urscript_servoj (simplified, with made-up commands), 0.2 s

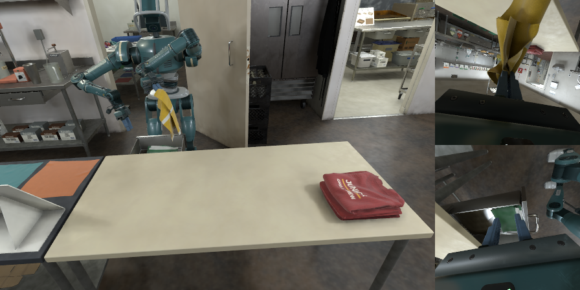R joints 47 60 -74 122 60 -64 -30, 377 -182 844, 18 28 -94, -98 2 -18, 31. L joints 115 4 -119 103 55 -105 -51, 532 83 1111, 77 54 -34, -57 82 0, 3. Torso joints 424. Base. Camera 1708 356 1524, -85 0 -53, 2 100 -5
right: servoj([0.8240, 1.0532, -1.2846, 2.1301, 1.0498, -1.1093, -0.5160])
right: rq_move(183)
left: servoj([2.0072, 0.0729, -2.0722, 1.7895, 0.9646, -1.8335, -0.8853])
left: rq_move(248)
set_torso([0.424])
set_base([0.000, 0.000, 0.0000])

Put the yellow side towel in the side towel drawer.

right: servoj([0.8265, 1.0507, -1.2791, 2.1370, 1.0455, -1.1137, -0.4953])
left: rq_move(253)
set_base([0.000, 0.000, -0.0002])
